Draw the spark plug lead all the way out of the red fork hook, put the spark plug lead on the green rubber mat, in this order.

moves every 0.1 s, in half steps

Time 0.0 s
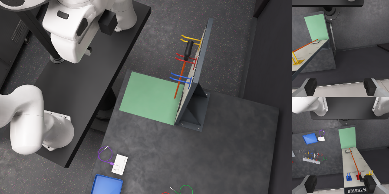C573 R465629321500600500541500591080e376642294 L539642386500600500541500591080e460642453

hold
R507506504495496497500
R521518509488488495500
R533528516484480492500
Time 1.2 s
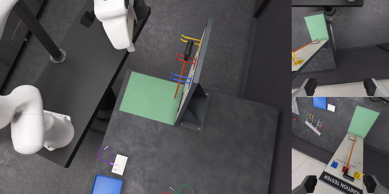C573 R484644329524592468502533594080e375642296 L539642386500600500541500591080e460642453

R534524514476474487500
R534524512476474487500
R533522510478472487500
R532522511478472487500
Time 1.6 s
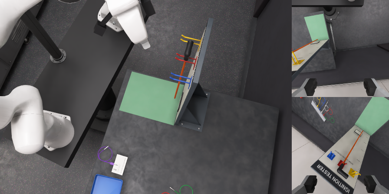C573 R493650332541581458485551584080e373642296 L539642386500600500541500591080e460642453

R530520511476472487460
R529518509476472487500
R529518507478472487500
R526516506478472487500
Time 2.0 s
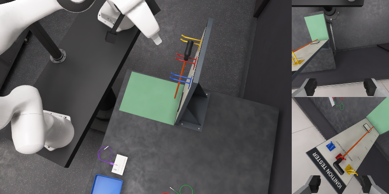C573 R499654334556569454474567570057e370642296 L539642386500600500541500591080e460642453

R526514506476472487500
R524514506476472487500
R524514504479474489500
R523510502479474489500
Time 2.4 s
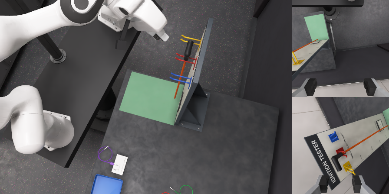C573 R505657335570556456468580551040e368643295 L539642386500600500541500591080e460642453

R523508502478472487500
R521510503478472487500
R519510501477472489500
R518506500477472489500
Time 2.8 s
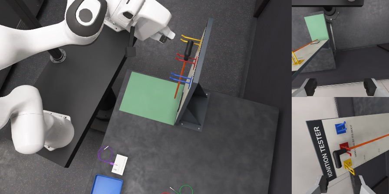C573 R509659336583542463467590528040e366643294 L539642386500600500541500591080e460642453

R518504498479474489500
R514504499481476490500
R512506499484480492500
R508502498490486494500
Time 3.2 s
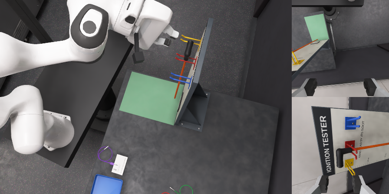C573 R512660336590532472470595511040e364643293 L539642386500600500541500591080e460642453

hold
hold
R502500500500500500500
R519506495
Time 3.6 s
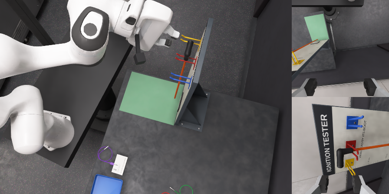C573 R513660335591531474471595509040e364643293 L539642386500600500541500591080e460642453

R538512488
R552518485
R552516485
R542514487
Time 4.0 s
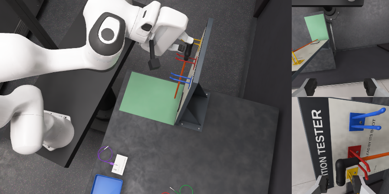C573 R523663332591531473470595509040e373642295 L539642386500600500542500591080e460642453

R531510492
R515504494
hold
hold
R498500500500500500460
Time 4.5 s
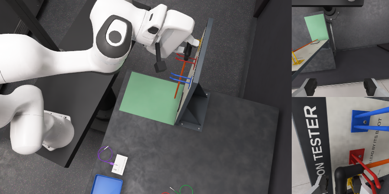C573 R526664331591531474470595509040e377642295 L539642386500600500541500591080e460642453

hold
hold
hold
hold
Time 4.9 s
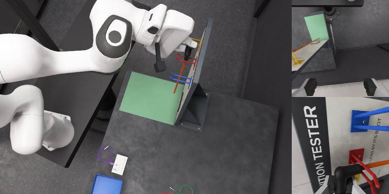C573 R526664331591531474470595509015e377642295 L539642386500600500541500591080e460642453

hold
R500498500
R500492500
R500484500
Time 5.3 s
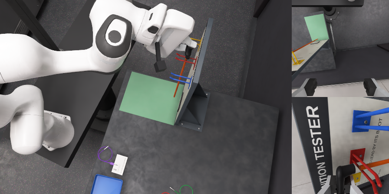C573 R526664331591531474470595509011e376642295 L539642386500600500541500591080e460642453

R500480500
R500484500
R500492500
hold
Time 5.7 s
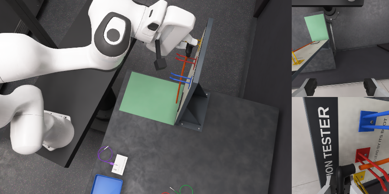C573 R526661332591531474470595509011e376642295 L539642386500600500541500591080e460642453

hold
hold
hold
R484500504
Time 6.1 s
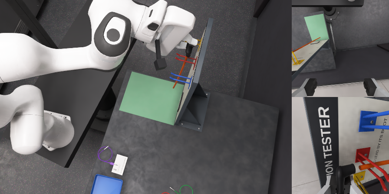C573 R526661331591531474470595509011e376642295 L539642386500600500542500591080e460642453

R466500511e472502488
R445498518
R435504520498500500500
R426518533493498506500
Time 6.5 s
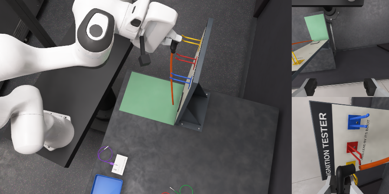C573 R514661336592530474470595507011e367643293 L539642386500600500541500591080e460642453

R422538544486496512500
R431556552478492518500
R444568555473488523500
R455572550471488524500
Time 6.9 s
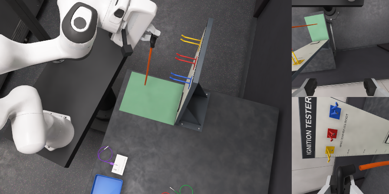C573 R499674347589538475458590489011e360645291 L539642386500600500542500591080e460642453

R459572543473486523500
R467572533472484521500
R474572521470484520500
R482572511470482520500
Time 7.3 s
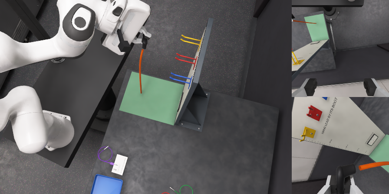C573 R493688352586545475448579467011e361644291 L539642386500600500541500591080e460642453

R486570501472482519500
R494570493473482517500
R498568490471482517500
R503566487471482517500
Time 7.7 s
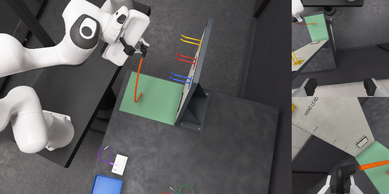C573 R491705351582552476445559441011e364644291 L539642386500600500541500591080e460642453

R505562486474480519500
R507560488474480519500
R508558490474478519500
R510556491476480520500
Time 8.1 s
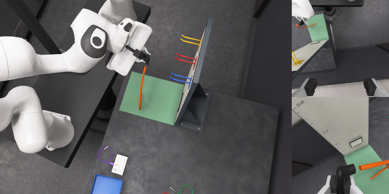C573 R493718349578559477449537422011e370642293 L539642386500600500541500591080e460642453

R509554494479480522500
R508552498479478522500
R504550501478476520500
R503548505481476521500
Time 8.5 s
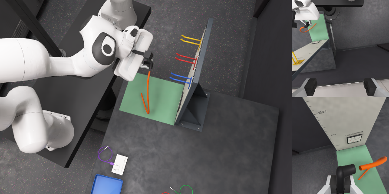C573 R494728348572566479458518411011e377642295 L539642386500600500541500591080e460642453

R502548508481476521500
R500548510481476521500
R497548513483476521500
R493546514483474523500
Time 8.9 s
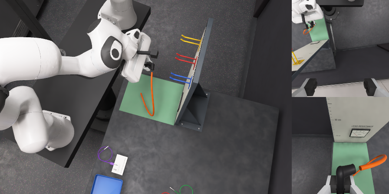C573 R494740351563576482476496403011e385642297 L539642386500600500541500591080e460642453

R492546516483472523500
R490546519484472520500
R490546519486474520500
R488544519487472522500
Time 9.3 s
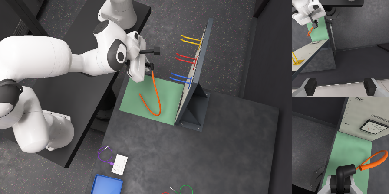C573 R492750355553583485500482402011e392642300 L539642386500600500541500591080e460642453

R486544520487470522500
R486546518488470519500
R485548516491470521500
R485548514491470521500
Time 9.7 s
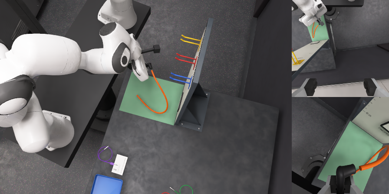C573 R489760359542590488526476407011e399644304 L539642386500600500541500591080e460642453

R484548510491470521500
R484548508493470520500
R483550504495470522500
R481552499495470522500
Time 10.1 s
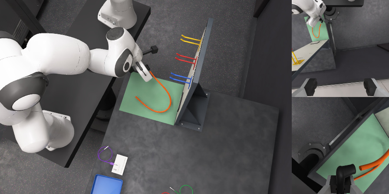C573 R485771360529595492551477417011e406646307 L539642386500600500541500591080e460642453

R481552490497470521500
R481554482500470523500
R480554476501470522500
R482550469501474520500
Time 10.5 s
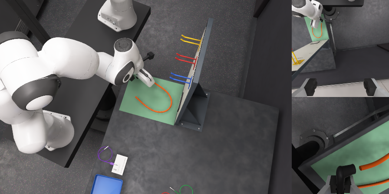C573 R482781357516599496570486430011e413649308 L539642386500600500541500591080e460642453

R483546465502478518500
R485538467502484516500e522510497
R489528472501490512500
R492514485501494506500
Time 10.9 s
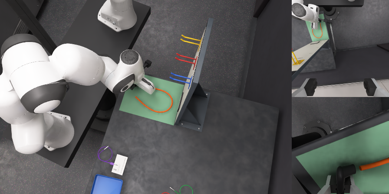C573 R478790350504600499580496440011e418651307 L539642386500600500541500591080e460642453

R497504495500498502500
R500500500
hold
hold
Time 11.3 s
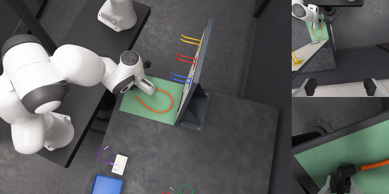C573 R478790350504600499580497441011e419651307 L539642386500600500541500591080e460642453

R500500500500500500529
hold
hold
hold
hold
